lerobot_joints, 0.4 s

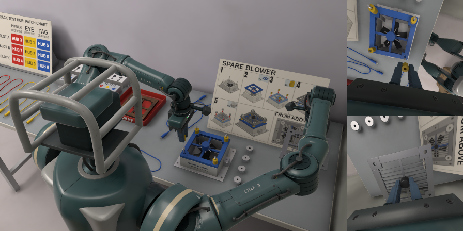R joints 101 35 -102 50 -79 91 -89, 608 -335 144, 1 1 -100, 97 22 1, 22. L joints 116 20 -105 106 -68 79 3, 389 29 160, 1 0 -100, -98 -21 -1, 17. Torso joints 366. Base. Camera -224 -486 968, 56 50 -66, 62 -78 -7
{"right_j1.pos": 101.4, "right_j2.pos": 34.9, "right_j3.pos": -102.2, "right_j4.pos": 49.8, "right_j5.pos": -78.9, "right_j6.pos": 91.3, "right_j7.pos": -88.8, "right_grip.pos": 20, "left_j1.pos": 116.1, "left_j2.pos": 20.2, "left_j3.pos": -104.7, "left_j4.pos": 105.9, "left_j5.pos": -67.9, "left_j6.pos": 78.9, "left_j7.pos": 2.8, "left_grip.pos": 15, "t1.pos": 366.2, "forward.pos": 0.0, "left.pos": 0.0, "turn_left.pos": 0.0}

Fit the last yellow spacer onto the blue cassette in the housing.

{"right_j1.pos": 101.5, "right_j2.pos": 34.9, "right_j3.pos": -102.2, "right_j4.pos": 49.8, "right_j5.pos": -78.9, "right_j6.pos": 91.3, "right_j7.pos": -88.7, "right_grip.pos": 12, "left_j1.pos": 115.7, "left_j2.pos": 20.3, "left_j3.pos": -105.1, "left_j4.pos": 106.2, "left_j5.pos": -68.5, "left_j6.pos": 78.4, "left_j7.pos": 3.0, "left_grip.pos": 10, "t1.pos": 366.3, "forward.pos": -0.1, "left.pos": 0.0, "turn_left.pos": 0.0}
